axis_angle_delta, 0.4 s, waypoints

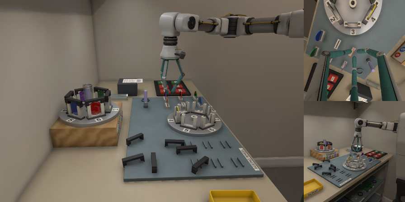R 585 -330 108, -1 0 -100, 100 3 -1, 20, tips 0 -16 199, 14 8 199, -14 8 199. Base. Camera 679 570 414, -2 -93 -37, -100 2 0

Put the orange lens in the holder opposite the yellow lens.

position: 0.4 -2.9 -2.2; rotation: 0.67 -0.65 0.37 0.2; gripper: 2.0; thumb: 0.0 0.0 0.0; index: 0.0 0.0 0.0; middle: 0.1 0.0 0.0
base: 0.0 0.1 0.0
